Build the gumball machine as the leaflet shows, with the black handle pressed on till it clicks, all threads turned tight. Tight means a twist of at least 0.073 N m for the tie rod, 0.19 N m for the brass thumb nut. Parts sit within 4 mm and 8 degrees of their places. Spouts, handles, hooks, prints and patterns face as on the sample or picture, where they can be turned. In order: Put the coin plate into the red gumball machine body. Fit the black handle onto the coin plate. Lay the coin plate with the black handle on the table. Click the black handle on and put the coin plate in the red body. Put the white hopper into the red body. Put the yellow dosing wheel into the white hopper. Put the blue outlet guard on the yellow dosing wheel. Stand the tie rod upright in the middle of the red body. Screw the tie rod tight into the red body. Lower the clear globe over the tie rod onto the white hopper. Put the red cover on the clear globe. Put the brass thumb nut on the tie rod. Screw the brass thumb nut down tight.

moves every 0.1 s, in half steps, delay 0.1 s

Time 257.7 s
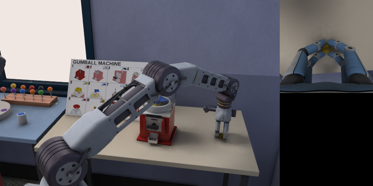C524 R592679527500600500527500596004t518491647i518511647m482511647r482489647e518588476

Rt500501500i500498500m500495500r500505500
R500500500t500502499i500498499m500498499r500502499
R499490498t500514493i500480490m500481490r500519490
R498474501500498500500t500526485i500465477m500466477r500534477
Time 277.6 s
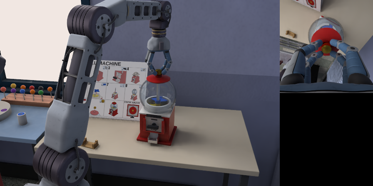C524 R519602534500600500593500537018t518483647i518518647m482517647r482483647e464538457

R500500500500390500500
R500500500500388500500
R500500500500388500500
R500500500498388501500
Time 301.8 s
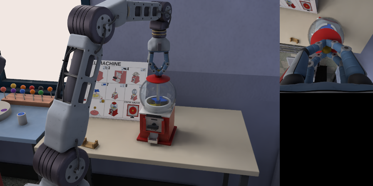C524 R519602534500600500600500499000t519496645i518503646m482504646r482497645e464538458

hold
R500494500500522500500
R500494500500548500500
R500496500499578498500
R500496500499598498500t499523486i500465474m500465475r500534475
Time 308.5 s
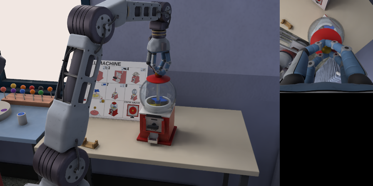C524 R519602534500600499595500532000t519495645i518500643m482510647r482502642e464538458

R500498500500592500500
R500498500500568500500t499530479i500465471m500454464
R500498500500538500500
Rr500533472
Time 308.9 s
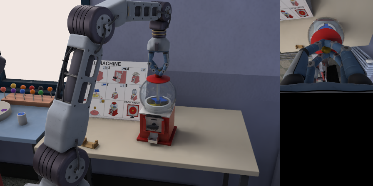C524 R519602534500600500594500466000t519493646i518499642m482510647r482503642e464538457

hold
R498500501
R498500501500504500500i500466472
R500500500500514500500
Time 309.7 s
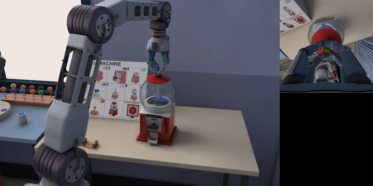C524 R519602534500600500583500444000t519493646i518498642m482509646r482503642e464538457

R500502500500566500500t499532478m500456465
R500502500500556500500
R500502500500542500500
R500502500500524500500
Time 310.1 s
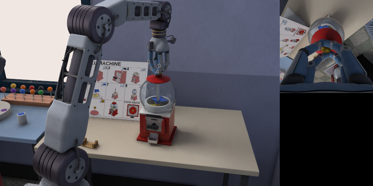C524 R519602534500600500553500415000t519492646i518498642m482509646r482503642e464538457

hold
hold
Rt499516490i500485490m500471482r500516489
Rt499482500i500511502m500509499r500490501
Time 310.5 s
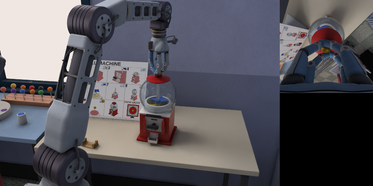C524 R519602534500600500548500412000t519491646i518497642m482510647r482503642e464538457

hold
Ri500512503m500509499r500489502
Rt500493501i500515505m500511500r500485505
Ri500517507r500482508
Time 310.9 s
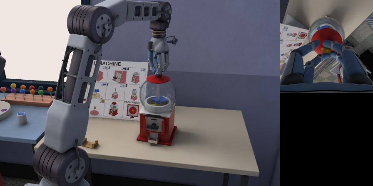C524 R519602534500600500548500412008t518475646i518499640m482519646r482503639e464538457

Ri500518508
Ri500518507r500482507
Rr500482507
Ri500518507r500482507
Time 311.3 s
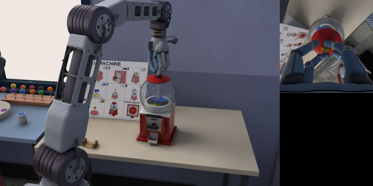C524 R519602534500600500548500412012t519474647i518501641m482526646r482500640e464538457

hold
Ri500513502
Rt500489500i500511500m500511501r500485504
Rt500487500i500511500m500513501r500490500
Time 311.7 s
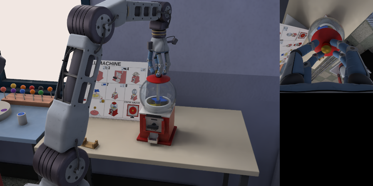C524 R519602534500600500547500412032t519472647i518520647m482528647r482484647e464538457

Ri500513500m500511500r500489500
Ri500513500r500488500
Ri500512499r500486500
Rr500487500
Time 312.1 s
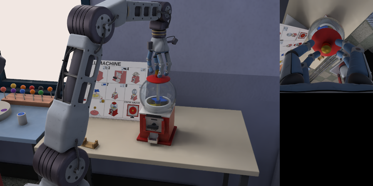C524 R519602534500600500547500412056t519461647i518533647m482539647r482472647e464538457

Ri500504500
hold
hold
hold
R492500496t500504500i500496500m500497500r500504500
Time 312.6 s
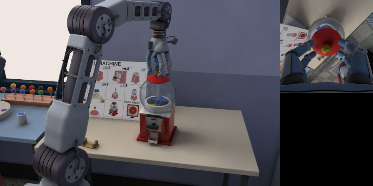C524 R519602534500600500547500412062t519461647i518539647m482539647r482462647e464538457

R485498493500502500500t500505500i500495500m500495500r500505500
R479498491500504500500t500505500i500495500r500505500
R482500492500504500500t500505500i500495500m500495500r500505500
R487500494t500505500i500495500m500495500r500505500
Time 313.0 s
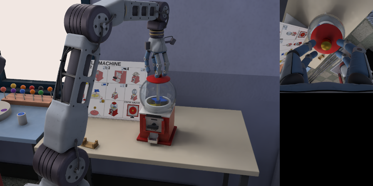C524 R516602533500600500546500411053t519466647i518535647m482535647r482466647e462537456

R495500498500504500500t500505500i500495500m500495500r500505500
R498500501t500505500i500495500m500495500r500505500
R501500502500504500500t500505500i500494500m500495500r500505500
Rt500505500i500494500m500495500r500505500
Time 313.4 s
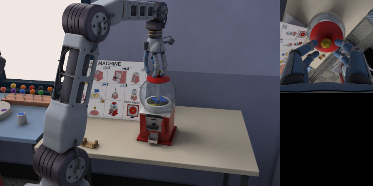C524 R515602533500600500543500410039t519473647i518528647m482529647r482472647e461536455

R500500500500504500500t500505500i500494500m500495500r500505500
Rt500505500i500494500m500495500r500505500
R498500501500504500500t500505500i500494500m500495500r500505500
Rt500505500i500494500m500495500r500505500
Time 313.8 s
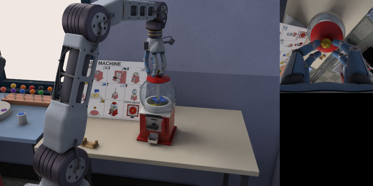C524 R515602533500600500541500409026t519479647i518521647m482523647r482478647e461536455

R500500500500504500500t500505500i500494500m500495500r500505500
Rt500501500i500499499m500495500r500505500
R500500500500504500500m500495500r500505500
R499500503500508500500t500500499m500495500r500505500
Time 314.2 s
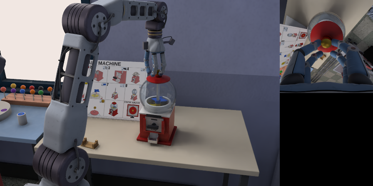C524 R515602533500600500539500408024t519480647i518521647m482517647r482484647e461536455

R499500503500516500500m500495500r500505500
R499500503500524500500m500495500r500505500
R500500504500530500500i500499500m500495500r500505500
R500500506500534500500m500495500r500505500
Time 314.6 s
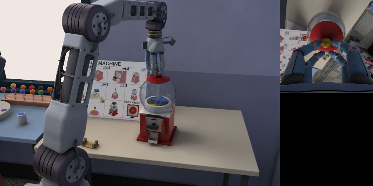C524 R514602533500600500528500404025t519480647i518521647m482512647r482489647e461537455

R500500504500534500500m500495500r500506500
R500500504500528500500m500495500r500505500
R499500503500520500500t500506498i500491497m500492496r500508496
R501500502500510500500t500519492i500473488m500475485r500524485
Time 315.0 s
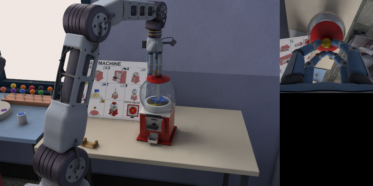C524 R514602534500600500505500400025t518480646i518521647m482507647r482494647e462537456

R500500500t500530484i500458475m500462471r500538470
Rt500533481i500455471m500459467r500541466
Rt500532482r500540467
Rt500525488i500465481m500468478r500532478
Rt500509497i500487495m500488494r500512494
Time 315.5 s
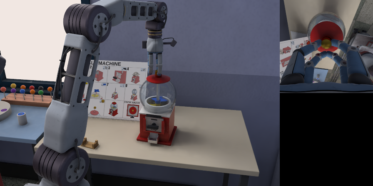C524 R514602534500600500504500400021t519482645i518519646m482505645r482496645e462537456

Rt500499500i500500501m500501500r500500501
R498498501t500499500i500501500r500499500
Rt500499500
Ri500500499m500500499r500500499
Rt500498499i500502499m500502499r500498499
Rt500493500i500506500m500508500r500492500
Rt500489500i500511500m500516501r500484501
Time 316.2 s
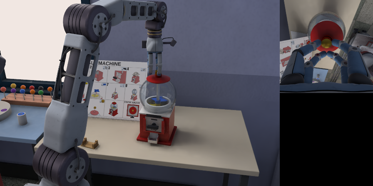C524 R514602534500600500504500400028t519479646i518522646m482509645r482493645e462537456

Rt500487501i500512500m500521501r500478501
Rt500488501i500512500m500520501r500479501
Rt500488500i500511500m500517500r500482500
Rt500489500i500511500m500514500r500485500
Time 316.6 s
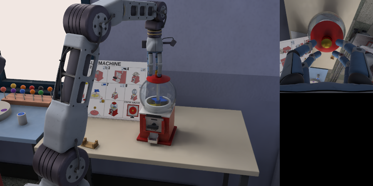C524 R514602534500600500504500400056t519464647i518535646m482530646r482471647e462537456

Rt500488500i500512500m500513500r500487500
Rt500489500i500511500m500512500r500488500
Rt500494500i500507500
Rt500498500i500503500
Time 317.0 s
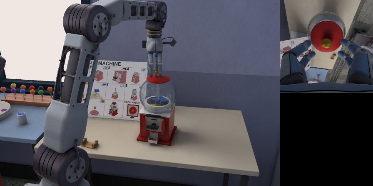C524 R514602534500600500504500400083t519450646i518549646m482545646r482455647e462537456

Rt500501500i500499500
Rt500502500i500498500
Rt500503500
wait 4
R500498500
R500490500
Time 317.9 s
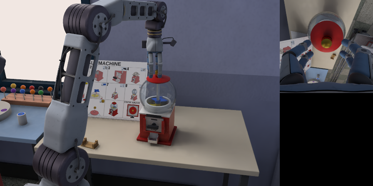C524 R514602534500600500504500400081t519452646i518548646m482548646r482452646e462537456

R499478498
R495458493
R490440485
R477434466
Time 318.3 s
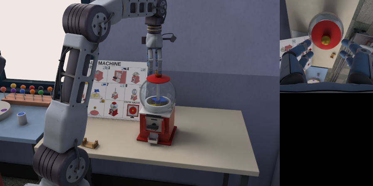C524 R513594533500600500504500400081t519452646i518548646m482548646r482452646e461536455

R463438448
R459446441
R463458448
R475472460
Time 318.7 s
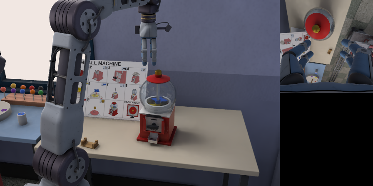C524 R507584524500600500504500400081t519452646i518548646m482548646r482452646e455533447

R484482474
R491492488
hold
hold
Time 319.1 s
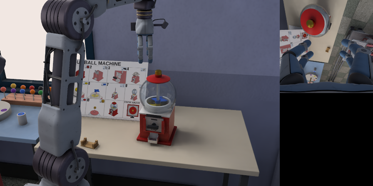C524 R504581519500600500504500400081t519452646i518548646m482548646r482452646e451531441

hold
hold
hold
hold
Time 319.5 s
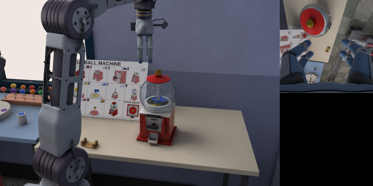C524 R504581519500600500504500400081t519452646i518548646m482548646r482452646e452531441

hold
hold
hold
hold
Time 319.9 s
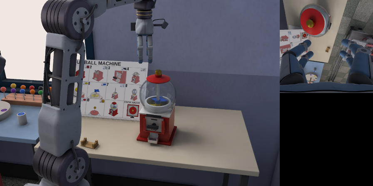C524 R504581519500600500504500400081t519452646i518548646m482548646r482452646e452531441

done
